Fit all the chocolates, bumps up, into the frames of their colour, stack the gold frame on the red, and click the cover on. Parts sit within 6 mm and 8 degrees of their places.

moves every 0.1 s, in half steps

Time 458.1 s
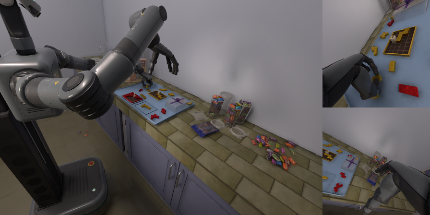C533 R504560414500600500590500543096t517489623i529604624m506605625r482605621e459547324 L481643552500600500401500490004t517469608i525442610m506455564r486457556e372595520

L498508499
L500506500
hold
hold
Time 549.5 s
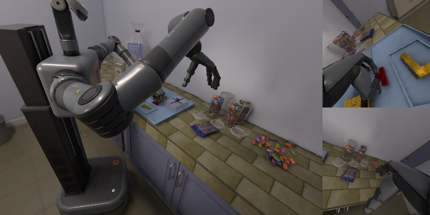C533 R541560384500600500599500517096t517489623i529604624m506605625r482605621e473547310 L505646488500600500419500559003t517469607i525442609m506456564r486457557e415557540

Lt501500500i500501500
Lt500501500i500499500
Lt500502500i500498500
Lt499503500i500497500
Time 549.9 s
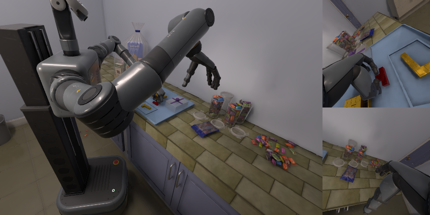C533 R541560384500600500599500517096t517489623i529604624m506605625r482605621e473547310 L505646488500600500419500559005t517470608i525441610m506456564r486457557e415557541

Lt500504500i501494500m500501505r500502504
Lt500502500m500501507r500501505
Lm500501507r500501505
Lm500500506r500501505
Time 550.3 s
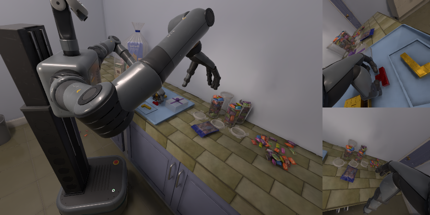C533 R541560384500600500599500517096t517489623i529604624m506605625r482605621e473547310 L505646488500600500419500559010t517473608i526435610m506457571r487459562e415557541

Lr500501505
L500488500m500499502
L500468500
L501460498
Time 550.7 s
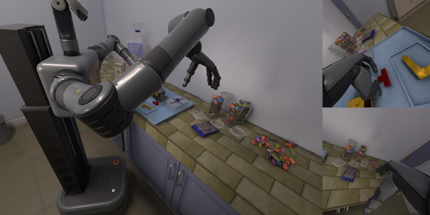C533 R541560384500600500599500517096t517489623i529604624m506605625r482605621e473547310 L505641488500600500419500559010t517473608i526435610m506456574r487459566e414555540

L501472498
L500486500
Lm500500501
hold
hold
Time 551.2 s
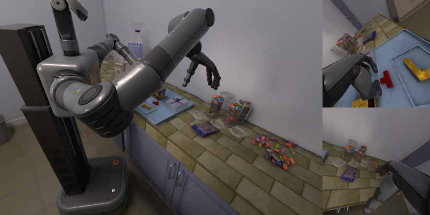C533 R541560384500600500599500517096t517489623i529604624m506605625r482605621e473547310 L505638488500600500419500559010t517473608i526435610m506456575r487459566e413554540

hold
R500498500
R500492500e500492500 L500502500e502496501
R500488500e498486499 Le504494501
R500484500e498482499 Le506490500
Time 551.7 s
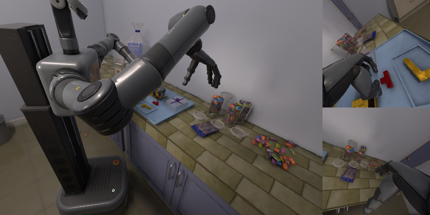C533 R541558384500600500599500517096t517489623i529604624m506605625r482605621e473545310 L505639488500600500419500559010t517473608i526435610m506456575r487459566e413553540

R498480499e500480500 L498502499e506488500
R500474500e501474498 Le508488501
R500472500e500470500 Le508486501
R500468500e500468500 Le508486501
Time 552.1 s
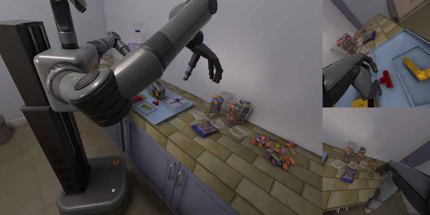C533 R541553384500600500599500517096t517489623i529604624m506605625r482605621e473540310 L505639488500600500419500559010t517473608i526435610m506456575r487459566e415550541

R500464500e500466500 Le510484502
R500462500e500462500 Le511482500
R498460499e500464500 L498502499e509486499
R500458500e502464501 Le508488501
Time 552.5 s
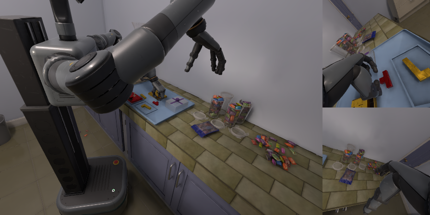C533 R541545384500600500599500517096t517489623i529604624m506605625r482605621e473532310 L505639488500600500419500559010t517473608i526435610m506456575r487459566e417547541

R500456500e502458501 Le509486499
R500456500e500456500 Le509484499
R500456500e500456500 Le509486499
R500458500e500456500 Le510486497
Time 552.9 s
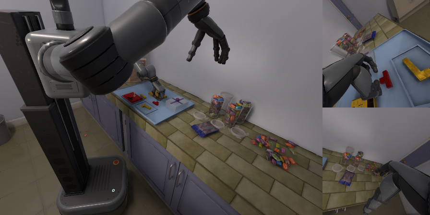C533 R541534384500600500599500517096t517489623i529604624m506605625r482605621e474522310 L505639488500600500419500559010t517473608i526435610m506456575r487459566e420543540

R500460500e498458499 L497500501e508486496
R498460499e500462500 L497500501e505488498
R498460499e500462500 Le506490496
R500464500e499462497 Le506490496
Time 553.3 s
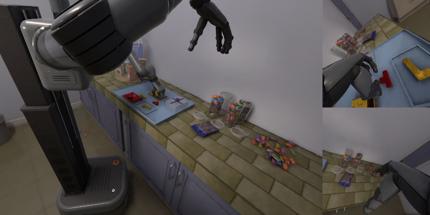C533 R541525384500600500599500517096t517489623i529604624m506605625r482605621e473513310 L505639488500600500419500559010t517473608i526435610m506456575r487459566e421541540

R500468500e499462497 Le506490496
R500472500e499466497 Le504492495
R500476500e498474499 L498500499e501494496
R500480500e500480500 L498498499e501494496
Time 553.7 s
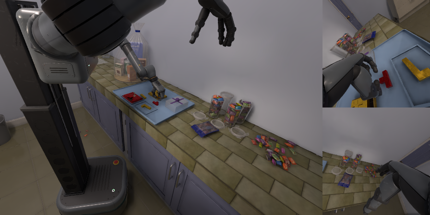C533 R541520384500600500599500517096t517489623i529604624m506605625r482605621e473506310 L505639488500600500419500559010t517473608i526435610m506456575r487459566e422539538

R500482500e500484500
R500488500e500488500
R500492500
R500496500
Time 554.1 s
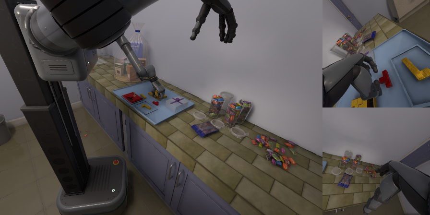C533 R541517384500600500599500517096t517489623i529604624m506605625r482605621e473504310 L505639488500600500419500559010t517473608i526435610m506456575r487459566e422538538

hold
hold
L500480500502496501500t500505500i500495499
L500466500502486501500t500510501i501490499
L496468499500470500500i501491500
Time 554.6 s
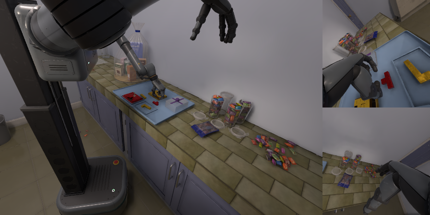C533 R541517384500600500599500517096t517489623i529604624m506605625r482605621e473504310 L505635488500600501416500555018t517477608i526430609m506456575r487459566e420537539

L494478498500454500500t501505500
L497488497500440500500
L499494497500430500500
L499498497500426500500
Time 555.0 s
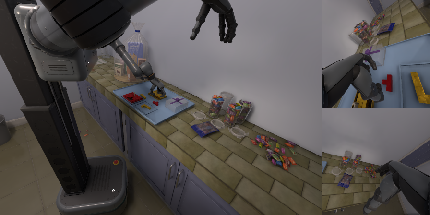C533 R541517384500600500599500517096t517489623i529604624m506605625r482605621e473504310 L504632488499600500401499515025t518482608i527425609m506456575r487459566e411548538

L497500497503426499500e489560477
L497500497503426499500
L497502497502428501500
L497508497502428501500
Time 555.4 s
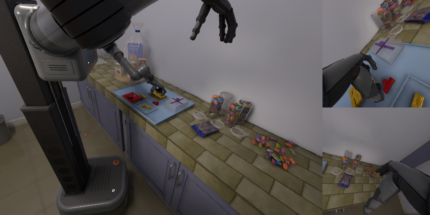C533 R541517384500600500599500517096t517489623i529604624m506605625r482605621e473504310 L504631488500600500406500466025t518482608i527425609m506456575r487459566e410561531

L495514496502430501500e523560455
L498526495502442501500
L499538496502454501500
L499542497502472501500
